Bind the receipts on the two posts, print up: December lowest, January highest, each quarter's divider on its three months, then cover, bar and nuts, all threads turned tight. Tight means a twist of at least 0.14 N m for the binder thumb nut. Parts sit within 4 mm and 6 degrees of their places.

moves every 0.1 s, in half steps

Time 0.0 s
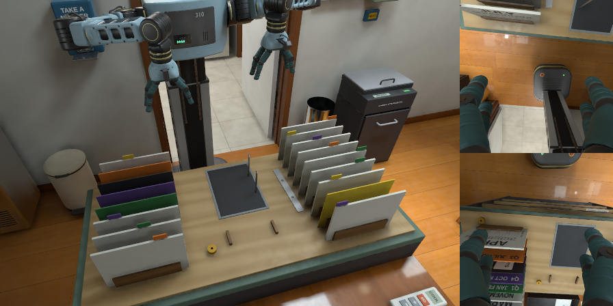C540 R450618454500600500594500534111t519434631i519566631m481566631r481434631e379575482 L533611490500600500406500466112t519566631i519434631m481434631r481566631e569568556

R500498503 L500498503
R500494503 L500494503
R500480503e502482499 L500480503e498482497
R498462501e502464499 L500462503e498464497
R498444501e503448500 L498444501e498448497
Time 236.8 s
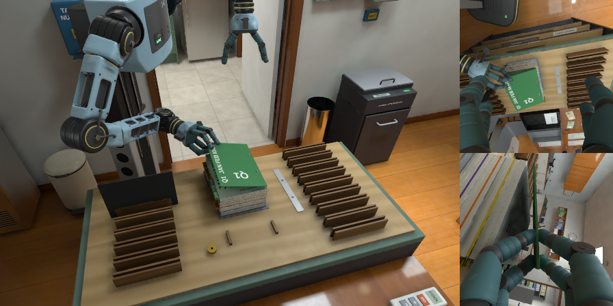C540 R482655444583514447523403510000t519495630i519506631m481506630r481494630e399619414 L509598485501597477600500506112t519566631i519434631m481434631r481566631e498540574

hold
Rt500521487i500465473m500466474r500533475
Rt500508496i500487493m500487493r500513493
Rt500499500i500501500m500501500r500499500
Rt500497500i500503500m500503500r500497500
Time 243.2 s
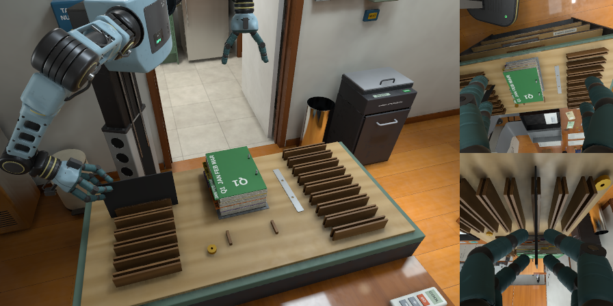C540 R407655397568571518475500597017t519483631i519517631m481517631r481483631e418557391 L509598485501597477600500506112t519566631i519434631m481434631r481566631e498540574

hold
Rt500505500i500495500m500496500r500505500
hold
Ri500495500m500496500r500505500
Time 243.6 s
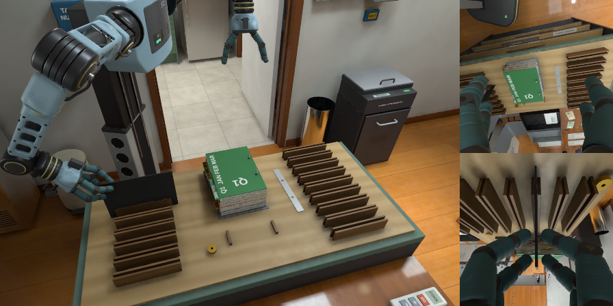C540 R408655397568571518475500597009t519487631i519513631m481514631r481487631e418557391 L509598485501597477600500506112t519566631i519434631m481434631r481566631e498540574

Rt500505500i500495500m500496500r500505500
Rt500505500i500495500m500496500r500505500
Rt500505500i500495500m500496500r500505500
Rt500505500i500495500m500496500r500505500
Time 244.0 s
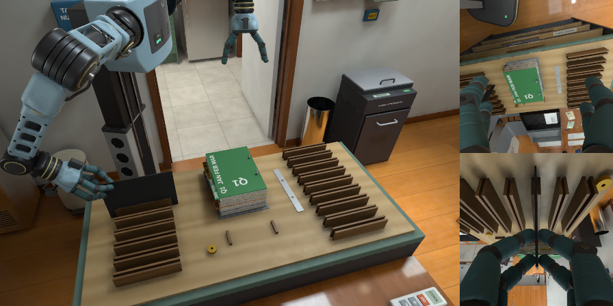C540 R408655397568571518475500597001t519492631i519509631m481510631r481492631e418557391 L509598485501597477600500506112t519566631i519434631m481434631r481566631e498540574

Rt499500500i500500499m500496500r500504500
Rt500506498i500491496m500492497r500508497
Rt500518490i500472483m500474485r500526484
Rt500528481i500460468m500461469r500539468
Rt500530478i500457462m500459463r500541462
R500496503
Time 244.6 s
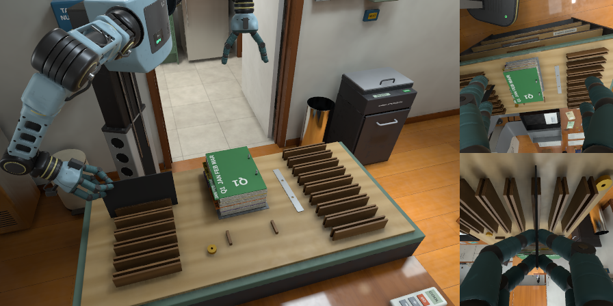C540 R408655397568571518475500597000t519495630i519507631m481507630r481495630e418557391 L509598485501597477600500506112t519566631i519434631m481434631r481566631e498540574

R500480503t500528479
R498460504
R498432504
R502410503502500499500
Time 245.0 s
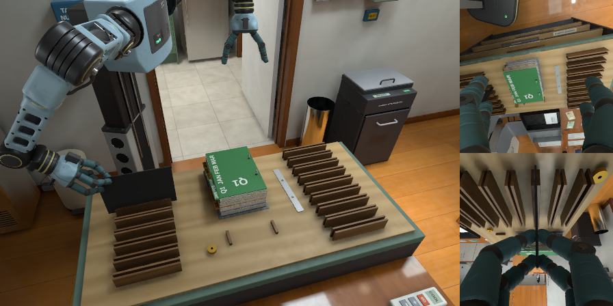C540 R407648397568571518475500597000t519495630i519507631m481507630r481495630e421554392 L509598485501597477600500506112t519566631i519434631m481434631r481566631e498540574

R522404514508506494500
R545412524517512490500
R566434534527520483500
R577454538532522479500
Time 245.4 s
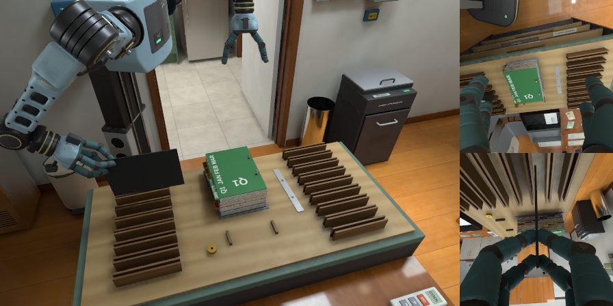C540 R415635401572566519482491598000t519495630i519507631m481507630r481495630e430546395 L509598485501597477600500506112t519566631i519434631m481434631r481566631e498540574

R580474539535524477500
R578488540537524476500
R575496539536524474500
R572502539536524474500
